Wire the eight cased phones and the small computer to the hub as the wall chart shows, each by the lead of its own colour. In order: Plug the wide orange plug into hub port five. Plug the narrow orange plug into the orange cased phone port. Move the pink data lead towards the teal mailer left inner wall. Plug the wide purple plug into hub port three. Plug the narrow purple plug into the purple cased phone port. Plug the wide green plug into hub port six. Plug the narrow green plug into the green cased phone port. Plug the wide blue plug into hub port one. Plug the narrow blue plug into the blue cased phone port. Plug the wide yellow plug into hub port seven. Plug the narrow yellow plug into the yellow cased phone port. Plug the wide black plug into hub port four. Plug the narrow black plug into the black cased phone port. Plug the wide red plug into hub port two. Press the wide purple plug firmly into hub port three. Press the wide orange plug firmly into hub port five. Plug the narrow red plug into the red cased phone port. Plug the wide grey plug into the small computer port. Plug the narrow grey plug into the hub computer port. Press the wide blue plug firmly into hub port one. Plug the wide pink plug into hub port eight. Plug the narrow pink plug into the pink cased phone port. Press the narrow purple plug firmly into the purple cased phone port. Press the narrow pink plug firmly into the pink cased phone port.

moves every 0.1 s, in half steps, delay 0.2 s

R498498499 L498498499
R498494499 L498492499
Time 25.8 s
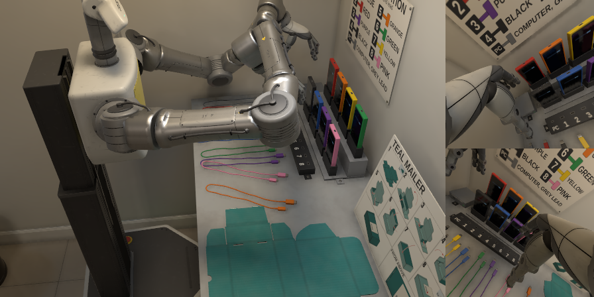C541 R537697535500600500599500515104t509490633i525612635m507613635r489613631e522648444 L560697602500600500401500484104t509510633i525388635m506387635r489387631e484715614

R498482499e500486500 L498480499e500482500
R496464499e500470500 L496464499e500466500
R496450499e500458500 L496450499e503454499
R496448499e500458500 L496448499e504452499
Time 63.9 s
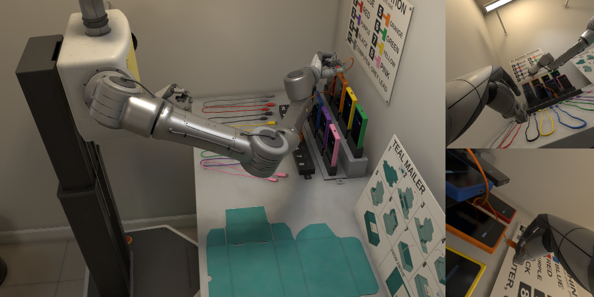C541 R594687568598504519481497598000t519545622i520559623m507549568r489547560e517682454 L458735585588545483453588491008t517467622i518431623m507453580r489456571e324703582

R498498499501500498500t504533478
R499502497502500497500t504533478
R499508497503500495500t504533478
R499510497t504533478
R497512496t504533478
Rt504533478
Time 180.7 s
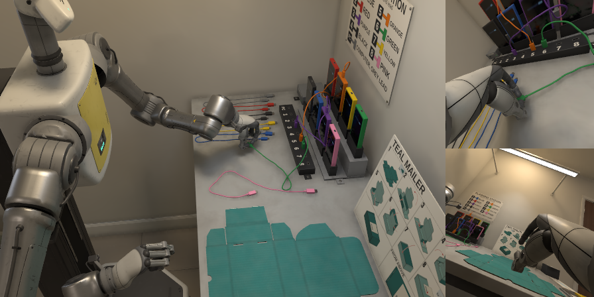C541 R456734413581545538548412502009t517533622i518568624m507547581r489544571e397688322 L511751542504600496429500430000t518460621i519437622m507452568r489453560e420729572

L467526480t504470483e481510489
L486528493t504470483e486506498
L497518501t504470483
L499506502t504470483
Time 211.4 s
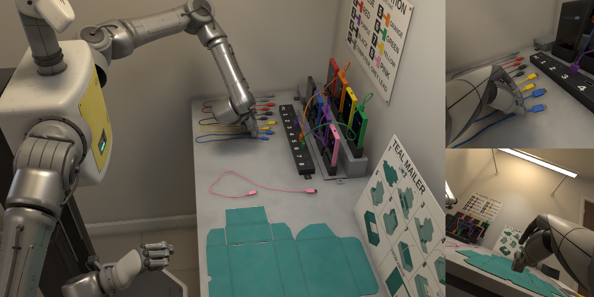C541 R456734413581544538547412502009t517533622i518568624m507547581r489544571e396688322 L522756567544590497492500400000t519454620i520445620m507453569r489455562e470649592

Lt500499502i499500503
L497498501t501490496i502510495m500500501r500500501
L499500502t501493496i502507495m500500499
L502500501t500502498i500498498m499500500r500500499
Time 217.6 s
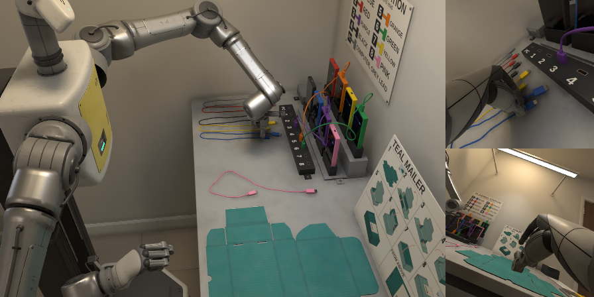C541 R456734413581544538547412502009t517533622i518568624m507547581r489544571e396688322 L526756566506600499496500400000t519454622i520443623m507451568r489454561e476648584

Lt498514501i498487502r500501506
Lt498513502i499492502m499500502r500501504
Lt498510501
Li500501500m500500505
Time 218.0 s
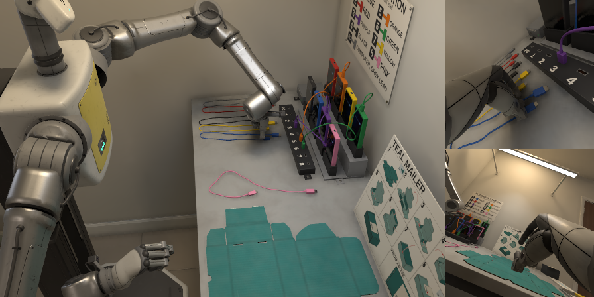C541 R456734413581544538547412502009t517533622i518568624m507547581r489544571e396688322 L526756566506600499496500400004t518463621i518434623m507453575r489455568e476648584

Lm500500502
Lt500501501m500500502
Lm500500501
Lt500499501
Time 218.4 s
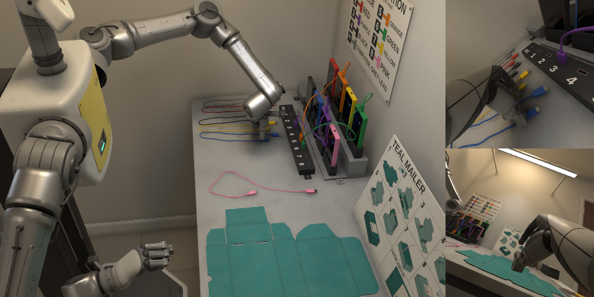C541 R456734413581544538547412502009t517533622i518568624m507547581r489544571e396688322 L526756566506600499496500400013t516471622i518431624m507453579r489456571e476648584

L500492500t500499500
L504476502t500498500
L506470501500502491500t501497500
L509478500498504475500e494480508
L511488501496506461500
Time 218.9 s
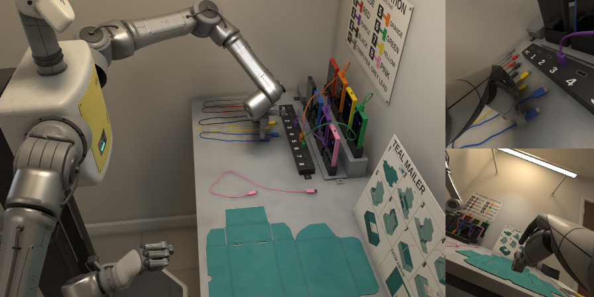C541 R456734413581544538547412502009t517533622i518568624m507547581r489544571e396688322 L527753566506600499496500400011t516470623i518431624m507453580r489456571e476646585

L513494500496508456500
L513496500496508456500
L513496500495508458500
L509496500497506468500
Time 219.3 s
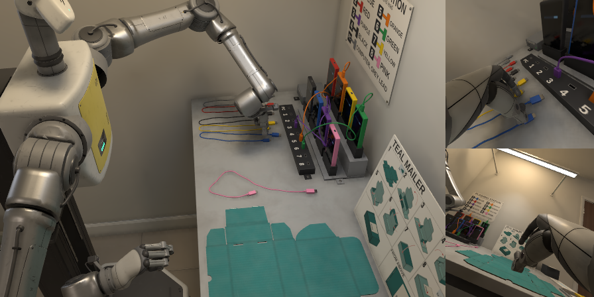C541 R456734413581544538547412502009t517533622i518568624m507547581r489544571e396688322 L531751565533594496491499400009t517467623i518431624m507453580r489456571e473644588

L504496502500502482500
L500498500
hold
hold
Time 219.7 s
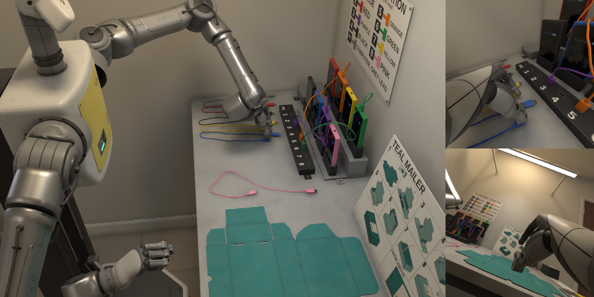C541 R456734413581544538547412502009t517533622i518568624m507547581r489544571e396688322 L533750565550587493487500401009t517467623i518431624m507453580r489456571e472646590

hold
L512514497500502500500
L527528495500504500500
L524532496
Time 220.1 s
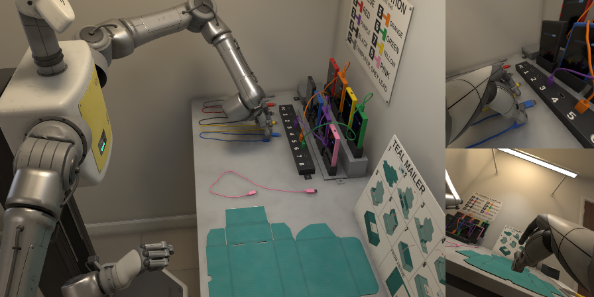C541 R456734413581544538547412502009t517533622i518568624m507547581r489544571e396688322 L534751565550587494487500401009t517467623i518431624m507453580r489456571e472647589

L512526499
L500522500
L496520500
L496518500
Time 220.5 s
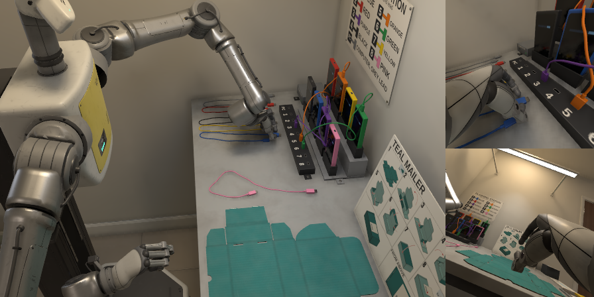C541 R456734413581544538547412502009t517533622i518568624m507547581r489544571e396688322 L538757564549587493486500401009t517467623i518431624m507453580r489456571e474651587

hold
hold
Lt500501501
Lt500494499i501506498m500500499r500500499
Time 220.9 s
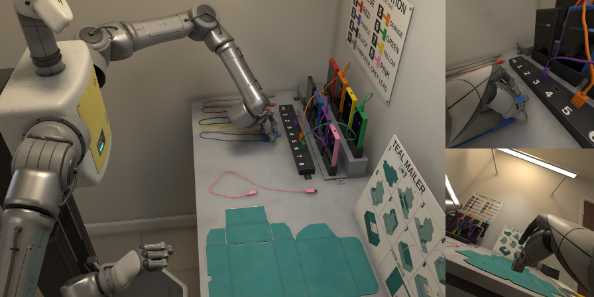C541 R455734413581544538547412502009t517533622i518568624m507547581r489544571e396688322 L538757564550586493486500401007t517466621i519432623m507453580r489456571e474652586

Lt501482494i503517492m500500497r500500497
Lt503471488i505526484m500500496
Lt503469486i506527482r500500497
Lt504469486m500500497r500500497
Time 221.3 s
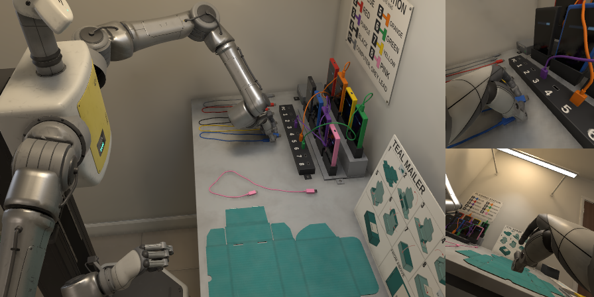C541 R456734413581544538547412502009t517533622i518568624m507547581r489544571e396688322 L538758563550586492486499401003t518463619i519436621m507453577r489456569e474652586

Lt503469486i505528481m500500497r500500497
L497510507t503469487i506527482m500500497r500499497
L497498507t503469487m500500497r500499497
L497480507t503469486m500500497r500499497
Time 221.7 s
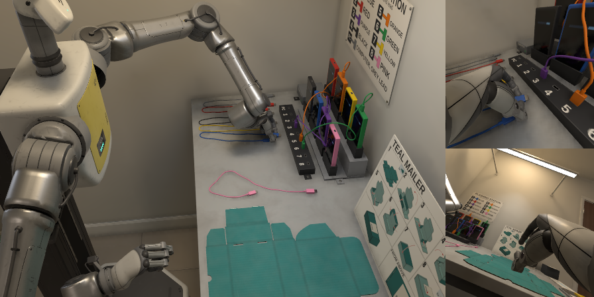C541 R456734413581544538547412502009t517533622i518568624m507547581r489544571e396688322 L538758563550586492486499401002t518463619i520437621m507453573r489456565e474652586

L497446505t503470485i506528480m500500497r500499497
L497420501t502474488i505525484m500500497r500499497
L496440500t501479491i504521488m500500497r500499497
Lt502480492m500499498r500499498
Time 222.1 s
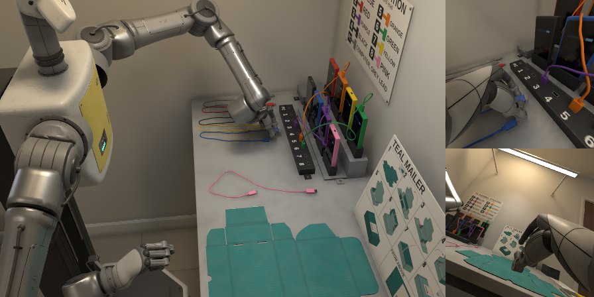C541 R456734414581544538547412502009t517533622i518568624m507547581r489544571e396688322 L538751564550587493486500401001t518462621i519436622m507453570r489455562e473648588

Lt502480492i504520488m500499498r500499499
Lt501485494i502516491r500499499
Lt500488496i502513494m500499499r500499500
Lt501488496
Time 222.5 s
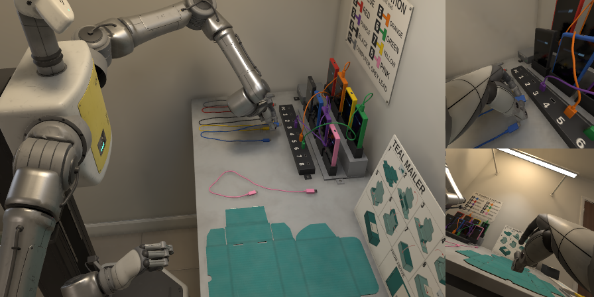C541 R456734413581544538547412502009t517533622i518568624m507547581r489544571e396688322 L538746564549587493486500401002t518462621i519436622m507452567r489453559e472643590

L496496500496496500500t501487496m500499500r500500501
L493494501491486500500t501487495m500500501
L489492504482474500500t501487495e496496505
L487490509476462500500t501487495
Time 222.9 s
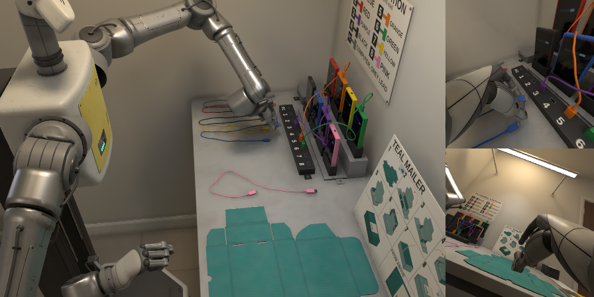C541 R456734413581544538547412502009t517533622i518568624m507547581r489544571e396688322 L537745564550586492490497401003t518462621i519436623m507451567r489453560e471643590

L485486513471454500500t501486494i503515492
L485486517471450502500t501482493i504518490
L488484521469448501500t501479490i504521487
L490484522469448501500t502475489i505524485
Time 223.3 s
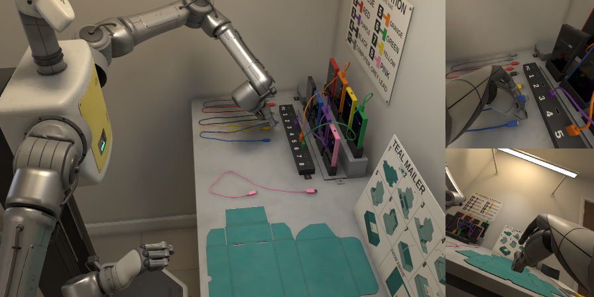C541 R456734413581544538547412502009t517533622i518568624m507547581r489544571e396688322 L535743567552585492521478405003t518462621i519436622m507451568r489453560e469643593

L494484522469450501500t503472486i506526482
L498484523470450499500t503469484i506529479
L500484524468450498500t503470484
L502484525468450498500t503470484
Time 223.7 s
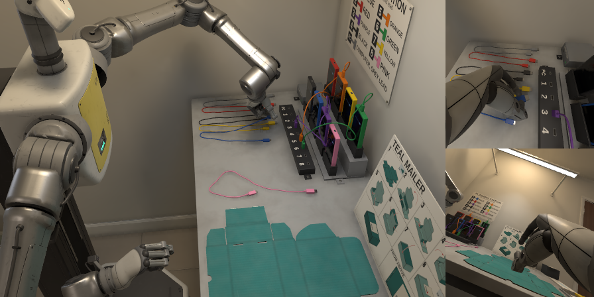C541 R456734413581544538547412502009t517533622i518568624m507547581r489544571e396688322 L534740570555583493550461423002t518462621i519436622m507451568r489453560e465643597

L504486524466450497500t503470484
L507486523464452496500t503470484
L509488524465452495500t503470484
L511490525465454495500t503470484
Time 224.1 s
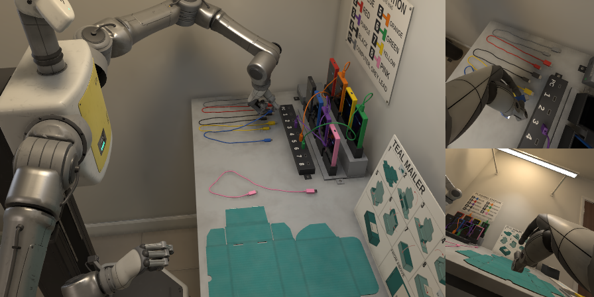C541 R456734413581544538547412502009t517533622i518568624m507547581r489544571e396688322 L536737576559581494574444463002t518462621i519436622m507451568r489453560e458646603

L513492524463454494500t503470484
L516494523461454493500t503470484
L518494519462456491500t503470484
L521498516460456490500t503470484
